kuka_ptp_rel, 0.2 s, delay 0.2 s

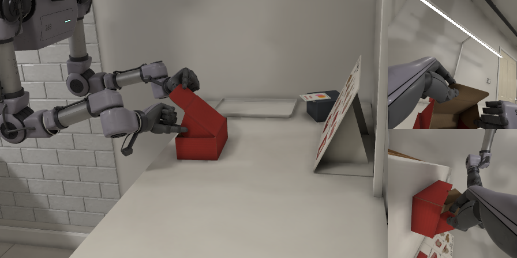R joints -10 -4 118 62 -65 -137, 468 -76 99, 89 30 -33, -29 95 8, 0, tips 15 40 124, 21 54 126, 5 45 63, -12 43 56, -28 40 51. L joints -13 7 115 107 -39 -43, 446 68 182, 34 -92 -18, -71 -13 -69, 0, tips 15 -37 124, 21 -49 125, 5 -44 70, -11 -40 61, -27 -38 56. Torso joints 477. Base. Camera 852 -1404 588, -24 91 -34, 97 23 -8

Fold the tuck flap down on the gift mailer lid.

R: SET_thumb({thumb_x -0.2, thumb_y -3.5, thumb_z 0.1})
R: SET_index({index_x 0.1, index_y 2.7, index_z 0.1})
L: SET_middle({middle_x 0.0, middle_y 0.0, middle_z -1.0})
L: SET_little({little_x 0.0, little_y -1.0, little_z -1.7})
